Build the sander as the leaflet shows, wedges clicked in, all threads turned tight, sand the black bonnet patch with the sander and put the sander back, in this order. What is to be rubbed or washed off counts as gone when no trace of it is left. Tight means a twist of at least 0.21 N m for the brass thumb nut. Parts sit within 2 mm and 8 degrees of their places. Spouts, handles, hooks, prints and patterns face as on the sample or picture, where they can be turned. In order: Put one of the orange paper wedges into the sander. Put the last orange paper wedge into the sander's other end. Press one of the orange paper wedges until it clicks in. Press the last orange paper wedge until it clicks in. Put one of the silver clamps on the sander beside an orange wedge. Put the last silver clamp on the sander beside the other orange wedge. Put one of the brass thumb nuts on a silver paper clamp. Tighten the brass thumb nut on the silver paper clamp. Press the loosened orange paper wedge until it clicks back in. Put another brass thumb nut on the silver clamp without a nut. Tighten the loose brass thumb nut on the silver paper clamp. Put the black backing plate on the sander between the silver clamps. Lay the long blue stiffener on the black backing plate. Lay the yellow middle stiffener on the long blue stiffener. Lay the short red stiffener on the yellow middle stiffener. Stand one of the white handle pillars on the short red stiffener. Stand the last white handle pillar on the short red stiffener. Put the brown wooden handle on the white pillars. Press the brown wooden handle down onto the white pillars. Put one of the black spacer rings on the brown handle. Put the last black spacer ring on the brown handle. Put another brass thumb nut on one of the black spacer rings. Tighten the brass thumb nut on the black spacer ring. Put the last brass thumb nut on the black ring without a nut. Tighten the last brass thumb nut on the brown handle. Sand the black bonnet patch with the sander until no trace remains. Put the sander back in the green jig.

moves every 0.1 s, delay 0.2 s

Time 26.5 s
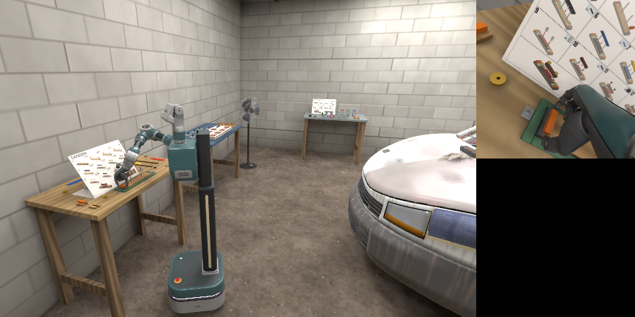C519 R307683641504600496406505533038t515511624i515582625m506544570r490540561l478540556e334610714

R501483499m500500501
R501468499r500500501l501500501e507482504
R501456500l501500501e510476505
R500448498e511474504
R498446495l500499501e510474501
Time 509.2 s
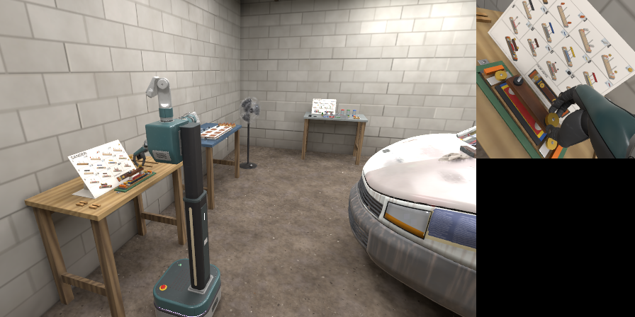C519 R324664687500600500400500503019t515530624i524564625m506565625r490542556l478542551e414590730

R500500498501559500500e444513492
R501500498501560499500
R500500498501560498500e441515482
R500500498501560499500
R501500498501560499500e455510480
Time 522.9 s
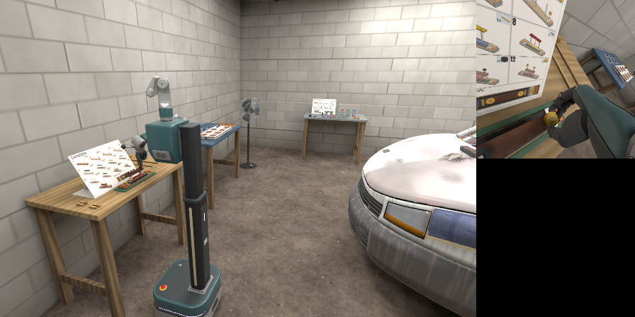C519 R323665687501600500466500594019t511529624i525565626m506563625r490543556l478542551e382594724

Rt502499500i500503500m500503500
Rt503492500i499507500m500508500r500499504l500499503
Rt505492500i499504500m500508500
Rt504495500i499501500m500504501r500498507l501498506
Rt501500500l500499503
Rr500500503l500500503
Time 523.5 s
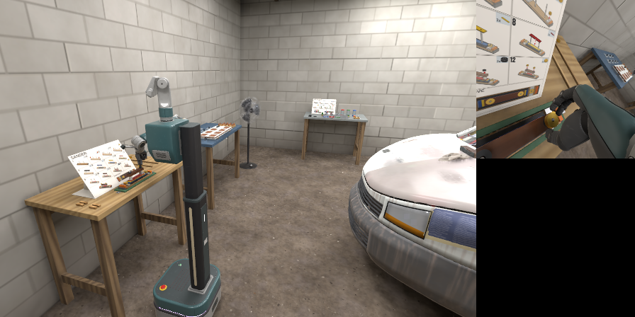C519 R323665687501600500467500594035t514522624i524572626m507571625r490542559l478541553e382594724

Rr500500502l500500502
Rr500500502
hold
R501494499r500500502l501500501
R501483499
R500475498
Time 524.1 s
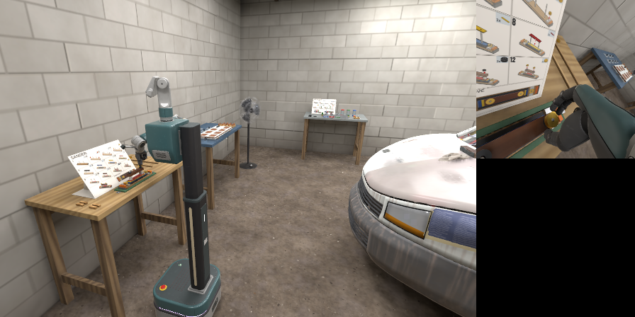C519 R323665687501600500467500594034t515522624i524571626m507571626r490541565l478540558e382594724

R500474498
R501481499e503488502
R501489499e502492501
hold
hold
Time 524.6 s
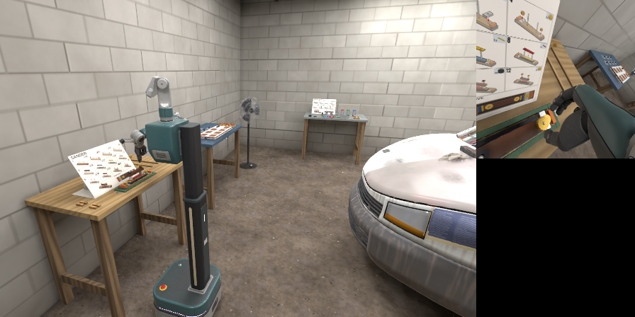C519 R323655687501600500467500594034t515522624i524571626m507571626r490541566l479540559e383590725

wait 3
R500500498
hold
hold
R500499499
hold
hold
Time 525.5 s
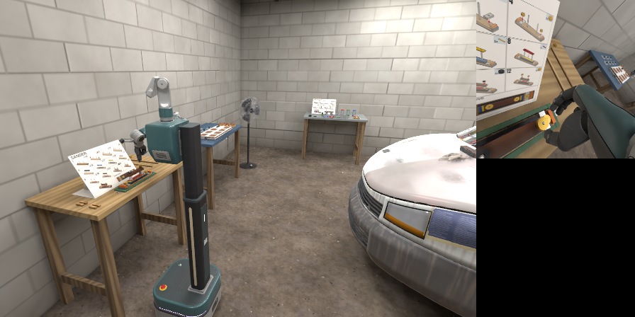C519 R323654687501600500467500594034t515522624i524571626m507571626r490541566l479540559e383589725

B501499500
B503495500
B508489500
B514480500
B521471500
B526463500
B530458500
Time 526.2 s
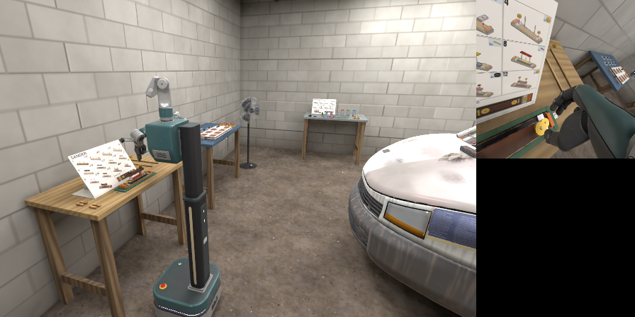C519 R322654691501600500467500594034t515522624i524571626m507571626r490541566l479540559e382589729

B533454499
B536450499
B537448500
B537448500
B536449500
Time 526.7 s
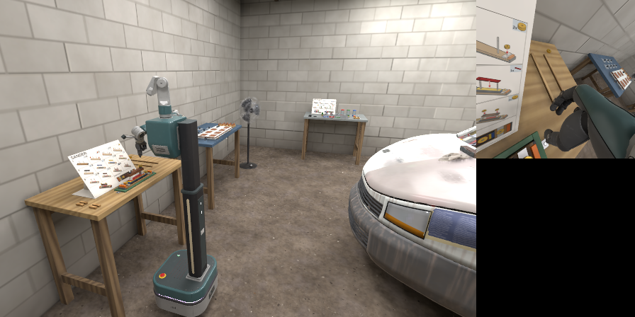C519 R314654716501600500467500594034t515522624i524571626m507571626r490541566l479540559e374589754

B534452499
B532456500
B528461500
B523468500
B517475500
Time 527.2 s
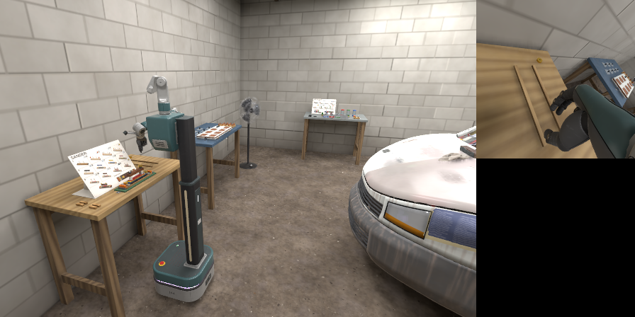C519 R305654746501600500467500594034t515522624i524571626m507571626r490541566l479540559e365589783

B511484500
B506492500
hold
hold
hold
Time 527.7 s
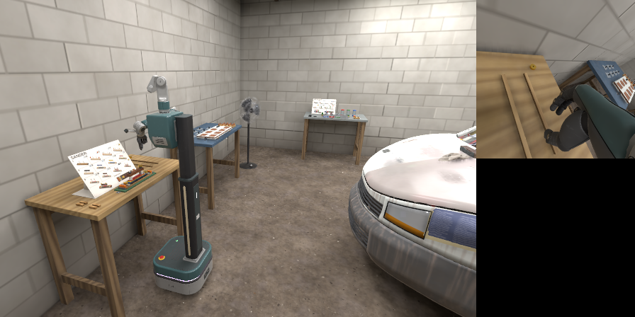C519 R300654759501600500467500594034t515522624i524571626m507571626r490541566l479540559e360589796

hold
hold
hold
hold
hold
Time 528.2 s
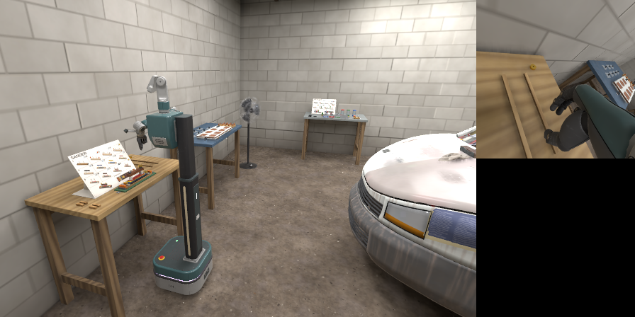C519 R300654759501600500467500594034t515522624i524571626m507571626r490541566l479540559e361589796

R494502505500496500500m500501500
R486506513500491500500
R476510523500486500500
R470512528500483501500
R467513531500481501500
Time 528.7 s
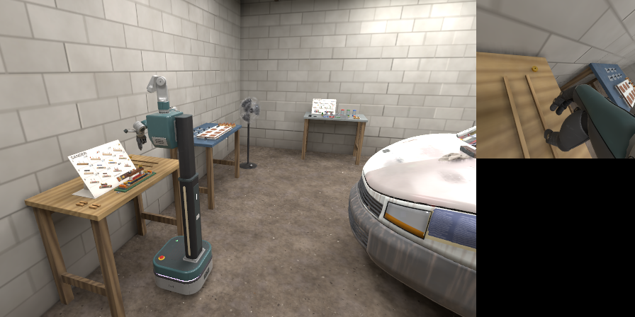C519 R298655761501600500462500592035t515522624i524571626m507572626r490541566l479540559e362589797

R466514532500480501500e510500503
R466514532500480501500e506498502
R465513532500480501500
R465513532500480501500
R465513532499480502500
